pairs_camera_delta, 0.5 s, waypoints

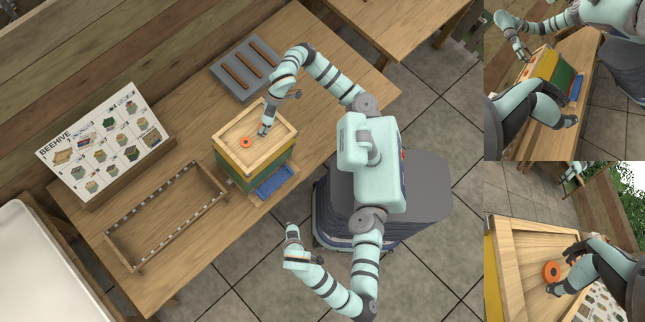R 81 -130 1554, -20 26 95, -31 90 -31, 57, tips 13 6 104, 18 80 105, 3 72 105. L 167 256 1449, 1 34 94, 7 94 -34, 26, tips 12 -20 104, 17 -58 106, 3 -59 106. Base. Camera 1740, -1 -34 -94

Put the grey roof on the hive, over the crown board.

R: position x=-6 y=-65 z=-37 rotation rx=-0.6 ry=+2.1 rz=+2.7 grip=-4 thumb thumb_x=+0 thumb_y=-1 thumb_z=+0 index index_x=+0 index_y=-7 index_z=+0 middle middle_x=+0 middle_y=+0 middle_z=+0 | L: position x=+0 y=+0 z=+0 thumb thumb_x=+0 thumb_y=+0 thumb_z=+0 index index_x=+0 index_y=+0 index_z=+0 middle middle_x=+0 middle_y=+0 middle_z=+0 | base forward=+0 left=+0 turn_left=+0.0
